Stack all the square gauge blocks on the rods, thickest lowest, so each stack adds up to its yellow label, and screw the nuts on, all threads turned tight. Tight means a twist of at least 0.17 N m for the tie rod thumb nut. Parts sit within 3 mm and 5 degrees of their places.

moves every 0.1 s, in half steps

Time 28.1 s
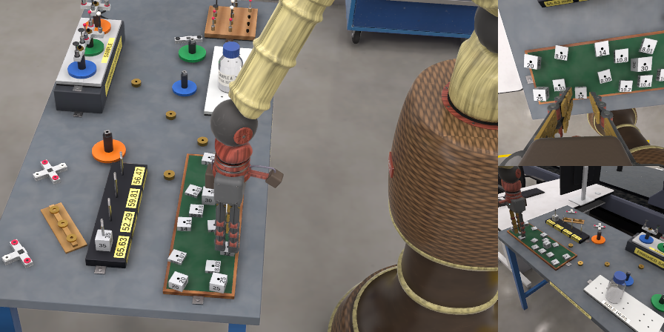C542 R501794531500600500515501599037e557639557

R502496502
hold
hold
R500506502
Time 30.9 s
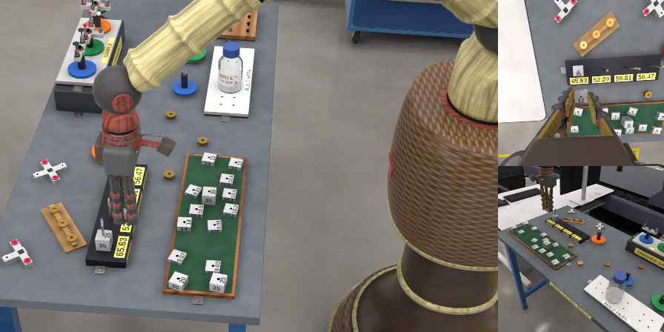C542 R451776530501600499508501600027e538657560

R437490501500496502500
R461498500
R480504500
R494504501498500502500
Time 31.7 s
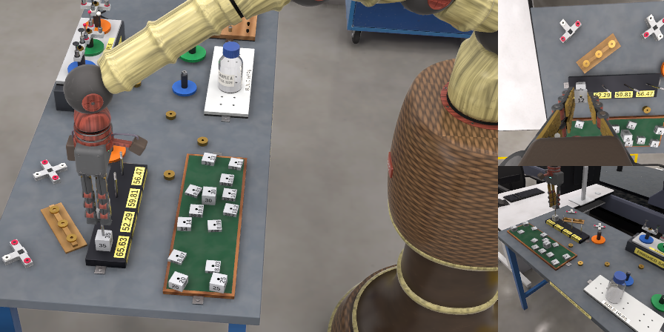C542 R440777530499600499506501600027e534666560

R502498502
R504500501
R504506501
R504510501
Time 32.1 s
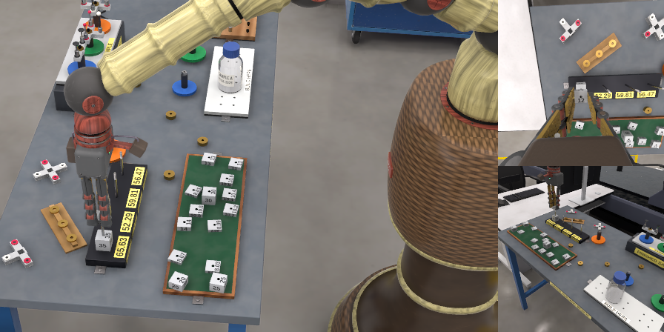C542 R441778530499600499506501600027e533667560

hold
R502500502
hold
hold
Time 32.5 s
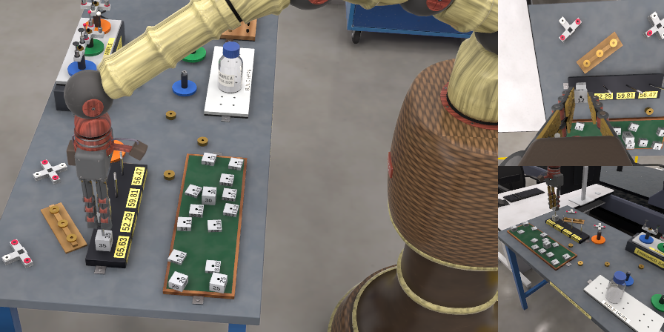C542 R441779530500600499506501600027e533668560

R503512504
R503530504
R503544504
R502540502500502500510
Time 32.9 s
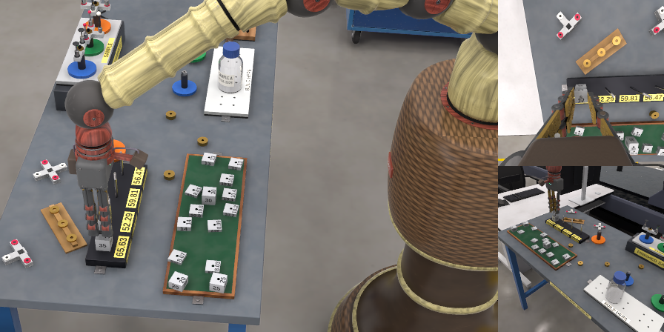C542 R441786530500600499506501600027e532671559

R502528502
R502510502
hold
hold
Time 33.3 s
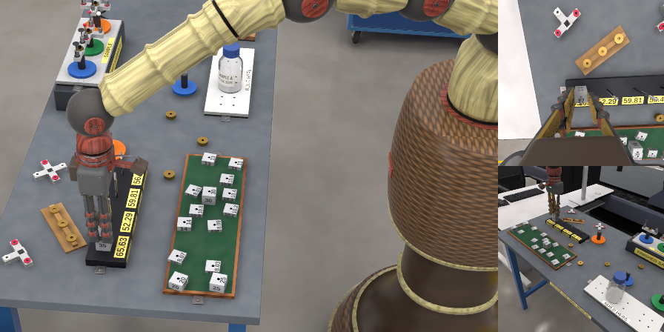C542 R440789530500600499507501600032e531674559

hold
hold
hold
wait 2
R507480503
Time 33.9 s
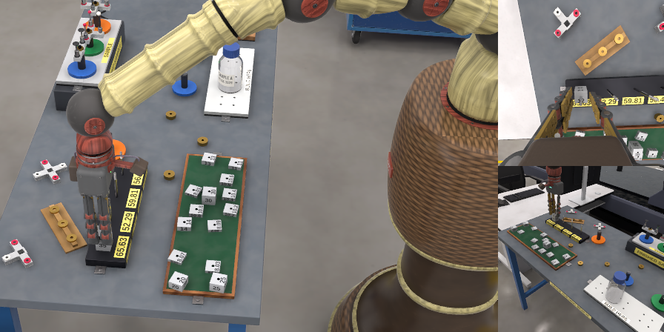C542 R440789530500600499507501600037e531674559

R515464505
R549458510
R585468517
R611484524
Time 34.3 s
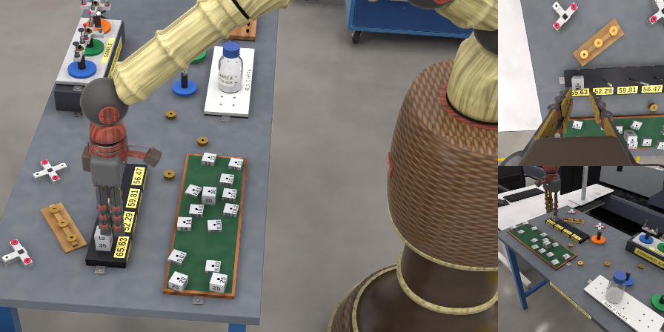C542 R449783531499600499507501600037e537661560

R616496529
R615506542
R606508558
R593506577
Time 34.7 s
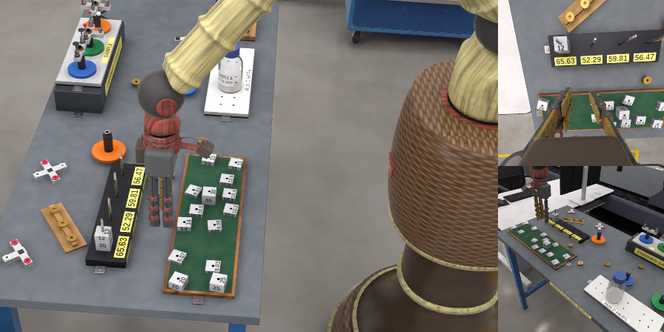C542 R472784539499600499507501600037e547645564

R581506587500502498500
R566506595
R556508593
R545510579
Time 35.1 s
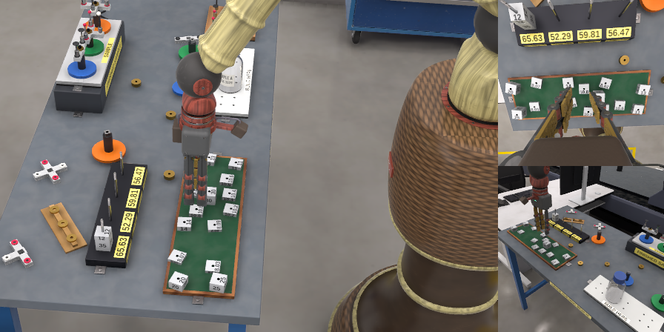C542 R486787557499600499508502600037e552637573

R533514561
R522516538
R511514522
R506508509
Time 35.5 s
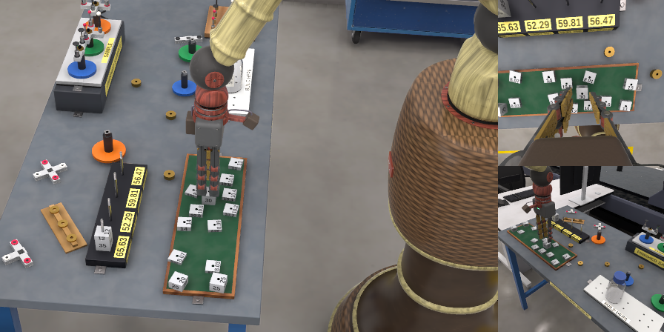C542 R491790566499600499508501600037e552637578

hold
R502496502
hold
hold
R500506502
